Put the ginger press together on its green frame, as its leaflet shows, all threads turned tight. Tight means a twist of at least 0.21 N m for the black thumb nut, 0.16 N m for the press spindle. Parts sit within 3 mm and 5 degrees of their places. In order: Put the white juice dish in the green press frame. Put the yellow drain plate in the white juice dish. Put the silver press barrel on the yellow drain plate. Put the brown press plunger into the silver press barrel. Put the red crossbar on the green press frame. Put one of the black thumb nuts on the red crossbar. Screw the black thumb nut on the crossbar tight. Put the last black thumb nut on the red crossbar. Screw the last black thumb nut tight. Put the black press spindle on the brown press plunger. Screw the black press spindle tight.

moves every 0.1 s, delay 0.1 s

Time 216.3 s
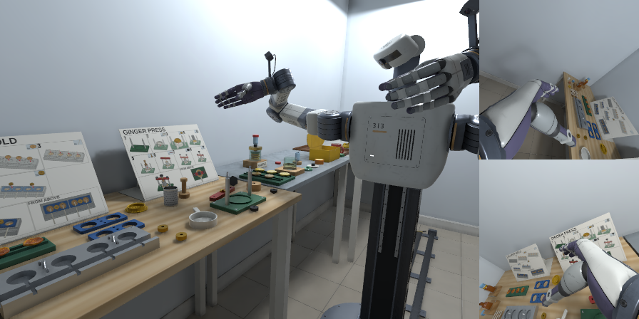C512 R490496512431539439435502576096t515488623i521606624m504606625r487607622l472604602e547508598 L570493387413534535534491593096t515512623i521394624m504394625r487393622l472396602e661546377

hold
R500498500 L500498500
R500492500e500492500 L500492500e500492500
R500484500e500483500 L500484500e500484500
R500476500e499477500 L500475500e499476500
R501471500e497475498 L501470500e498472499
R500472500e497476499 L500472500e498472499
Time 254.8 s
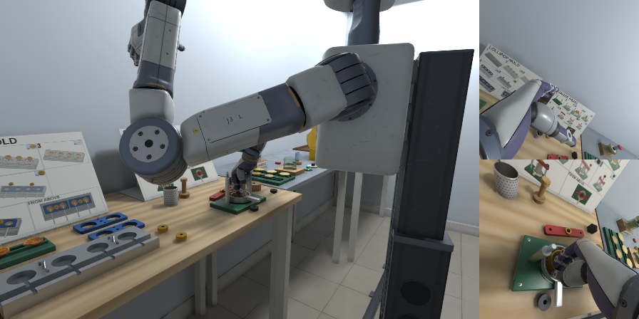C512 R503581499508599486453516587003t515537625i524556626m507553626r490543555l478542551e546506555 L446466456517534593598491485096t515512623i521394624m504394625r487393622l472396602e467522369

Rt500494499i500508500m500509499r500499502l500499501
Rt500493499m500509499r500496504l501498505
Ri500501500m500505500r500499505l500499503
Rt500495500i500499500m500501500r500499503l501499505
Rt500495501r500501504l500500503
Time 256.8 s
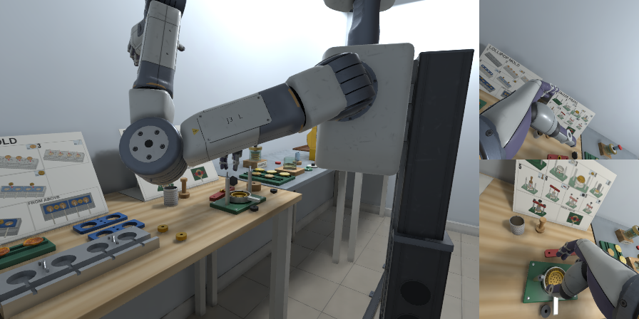C512 R490555500490597479448513585065t515507625i524587625m507587625r490540566l479539559e550494559 L446466455517534593598491485096t515512623i521394624m504394625r487393622l472396602e467522369

R447490503495499516500
R445498502496499514500
R444506502497499511500e483509489
R446513501499498509500e480509487
R449522501501499506500
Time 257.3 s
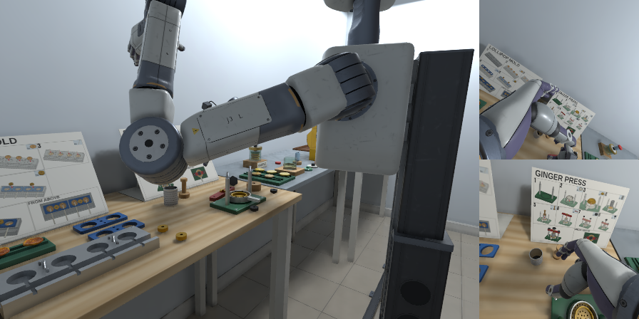C512 R461553500468590471444506582066t515506625i524587625m507587625r490540566l479539559e545497555 L446466456517534593598491485096t515512623i521394624m504394625r487393622l472396602e467522369

R453530501503499504500
R458534501503499501500
R464535500503499500500
R475530499
R486525498502500501500
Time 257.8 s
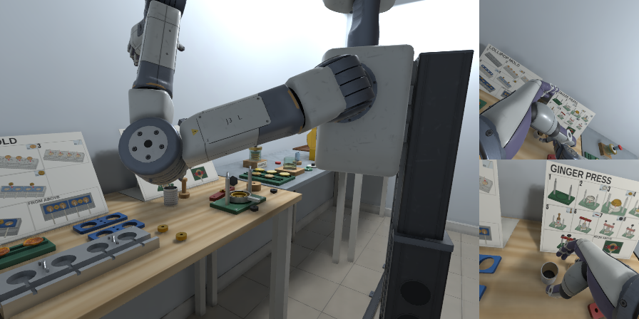C512 R442567500466591474442502582066t515506625i524587625m507587625r490540566l479539559e534505545 L446466456517534593598491485096t515512623i521394624m504394625r487393622l472396602e466522369

R495516498
hold
R500502499500500500500
R500501500
hold
hold
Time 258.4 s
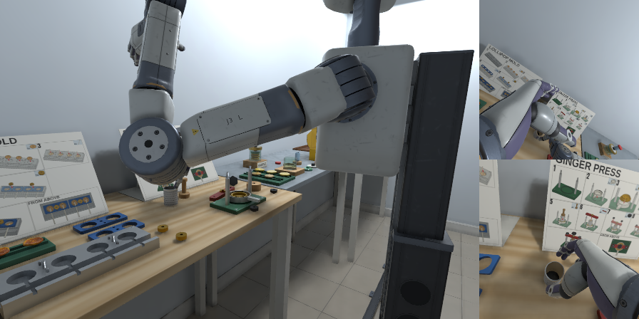C512 R440572500466591475442500582066t515506625i524587625m507587625r490540566l479539559e533508544 L446466456517534593598491485096t515512623i521394624m504394625r487393622l472396602e466522369

R499506501
R498513502
R497517501
R497516499
R498510499
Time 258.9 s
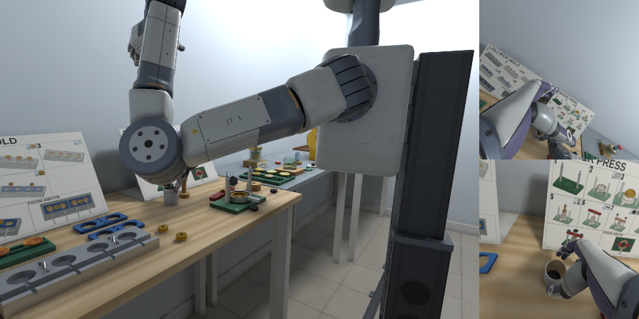C512 R440576500466591475442501582066t515506625i524587625m507587625r490540566l479539559e533510543 L446466456517534593598491485096t515512623i521394624m504394625r487393622l472396602e466522369

R499505499
hold
Rt500505500i500495500m500495500
hold
Ri500495500m500495500
Rt500504500i500495500m500495500
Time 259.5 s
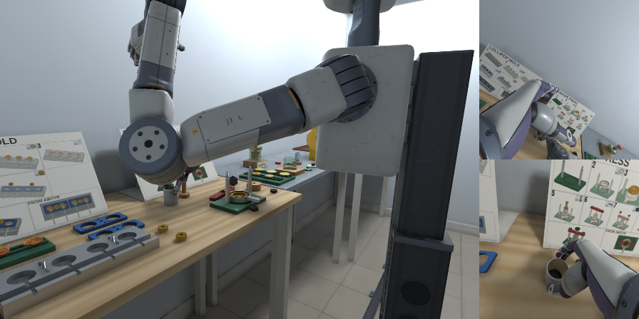C512 R439578500466591475442500582058t515510625i524583625m507583625r490540566l479539559e532511542 L446466456517534593598491485096t515512623i521394624m504394625r487393622l472396602e466522369

Rt500504500i500495500m500495500
Rt500504500i500495500m500495500
Rt500504500i500495500m500495500
Rt500504500i500495500m500495500
Rt500501500i500499500m499500500
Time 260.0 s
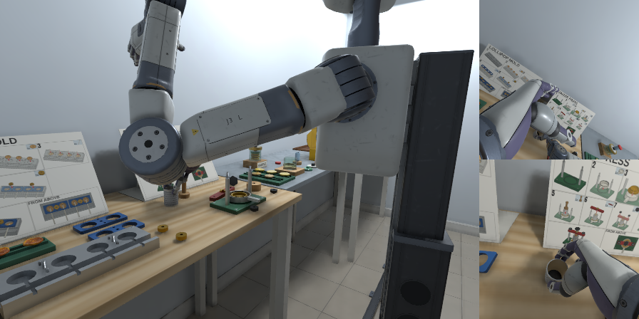C512 R439578500466591475442500582046t515514625i524575626m507576625r490540566l479539559e532511542 L446466456517534593598491485096t515512623i521394624m504394625r487393622l472396602e466522369

Rt500509499i500497499m500497499r500500499l500500499
Rt501517497i499493499m500494498r500500497l500500497
Rt501521496i499491498m500491497
R501498500i499491498r500500497l501500497
R507486501500497500500t502520496i499488498m500489497r500500497
R515473502500494500500i499489498l501501498
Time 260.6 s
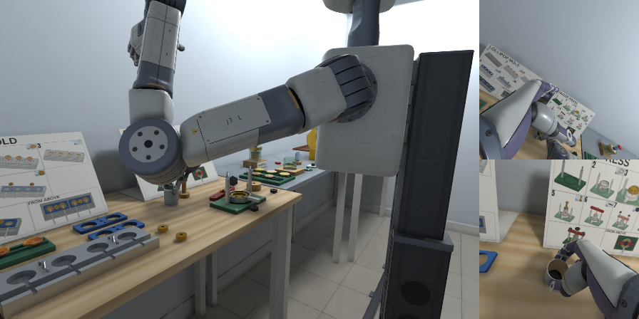C512 R440577500466591475441501581043t515517624i524575625m506576625r491540562l479539556e533510543 L446466456517534593598491485096t515512623i521394624m504394625r487393622l472396602e466522369

R530468504500488500500t502521496r500500497l500500498
R544471504500483500500
R555478505500479500500m499489498r499500497l500500498
R557484506500478500500
R559492506500477500500
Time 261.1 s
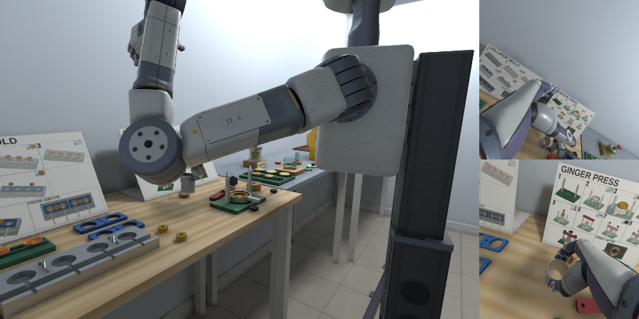C512 R461564502474591467422500562043t515517624i524574625m506575625r490540558l479540553e551501559 L446466456517534593598491485096t515512623i521394624m504394625r487393622l472396602e466522369

R559497505499478500500r500501499l500501499e557486526
R561499505499478499500e560488522
R560499505499478499500e559487517
R558500504500478500500r500501499l500501499e559490513
R554501504500480500500e554488509
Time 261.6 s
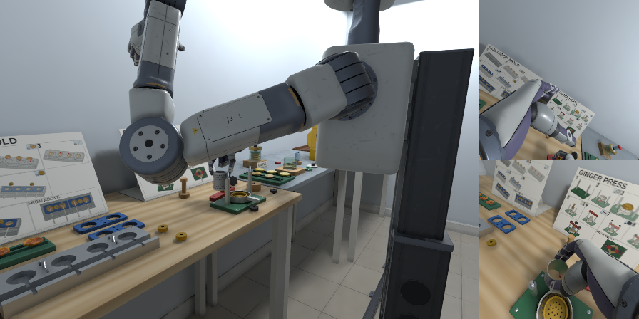C512 R487563504486591460406500534043t515517624i524574625m506575625r490541557l478541552e573497568 L446466456517534593598491485096t515512623i521394624m504394625r487393622l472396602e467522369

R541507503500485500500
R525512502499491500500r500502499
R511511501
R502505501500498499500
hold
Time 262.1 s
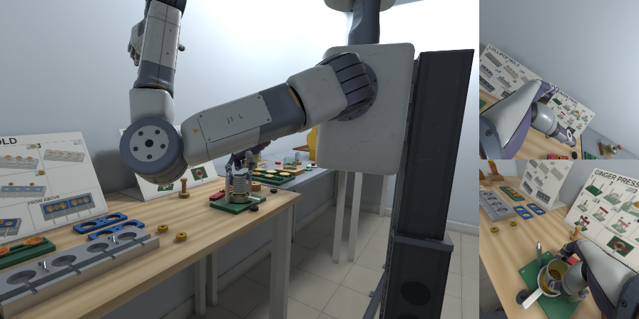C512 R501567505493590458401500516043t515517624i524574625m506575625r490543556l478542551e590495571 L446466456517534593598491485096t515512623i521394624m504394625r487393622l472396602e467522369

hold
hold
R500504499503500500500
R499508498506500499500
R499512497
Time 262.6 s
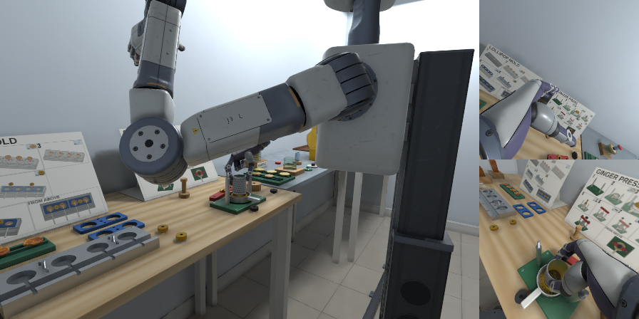C512 R501568505494592461401500515043t515517624i524574625m506575625r490543556l478542551e588496571 L446466456517534593598491485096t515512623i521394624m504394625r487393622l472396602e467522369

R499512498
R500508499
hold
hold
hold
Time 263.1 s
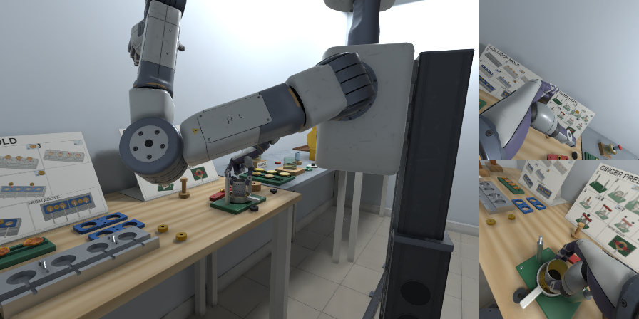C512 R501572505495593463401500515043t515517624i524574625m506575625r490543556l478542551e586497570 L446466456517534593598491485096t515512623i521394624m504394625r487393622l472396602e467522369

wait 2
R500501500t500511499i499495500m500495499
Rt500499500i500499500m500499500
Rt500498500i500502500m500502500
Rt500496500i500504500m500504500
Rt500493500i500509500m500509500r500499502l500499501
Rt500494500r500496503l501497503
Rt500497500m500504500r500498506l501498505
Rr500499504
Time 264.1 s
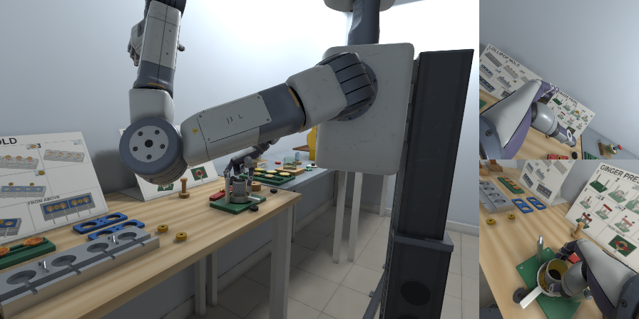C512 R501572505495593463401500515060t515509625i524583625m506584626r490541557l478540552e586498570 L446466456517534593598491485096t515512623i521394624m504394625r487393622l472396602e467522369

Rt500501500r500500503l500500502
Rr500500502l500500502
Rr500500502
Rr500500502
Rr500500502l500500502
R500497500r500500502
R500484500r500500502
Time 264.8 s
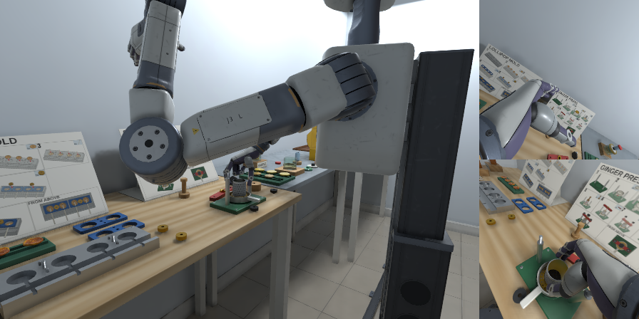C512 R501572505495593463401500515060t515509625i524584625m506585626r490540564l478539558e586498570 L446466456517534593598491485096t515512623i521394624m504394625r487393622l472396602e467522369

R497471501500501501500t500504500i500495500m500495500l501500501
R485468505499504501500
R470474510497507501500t500504500i500495500m500495500e486486499
R455484516497510500500t500504500i500497500m500497500e471488497
R445491519498512500500t500502500
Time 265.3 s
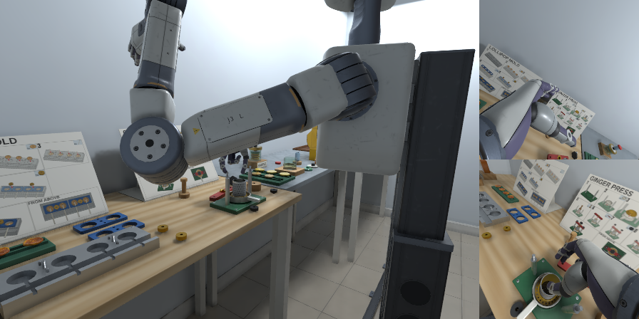C512 R494560507491592461402500521051t515513625i524579625m506579626r490540566l479539559e585493570 L446466455517534593598491485096t515512623i521394624m504394625r487393622l472396602e467522369

R441496520502513498500t501511499i499494500m500494499r500500498l500500499
R441499518507514497500t500503500i500498500m500498500r499500500l499500500
R442501517512514495500t500499500i500501500m500501500l500500501
R444504516515513494500r500500501l500500501e440490476
R450507514516511492500
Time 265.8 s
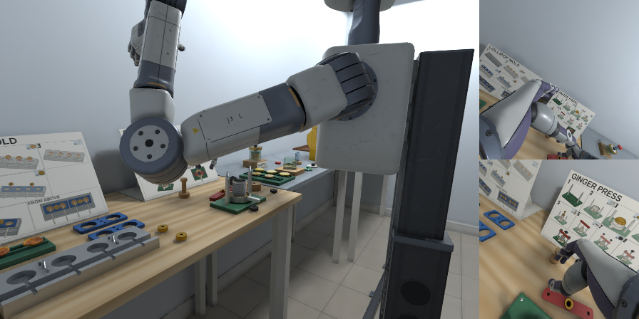C512 R466559516488595472409501542044t515518624i524576625m506577625r490540566l478539560e563490565 L446466456517534593598491485096t515512623i521394624m504394625r487393622l472396602e467522369

R457510512517510491500
R464512509516508491500
R471514507514507492500
R482519505510504495500
R492522503505502498500
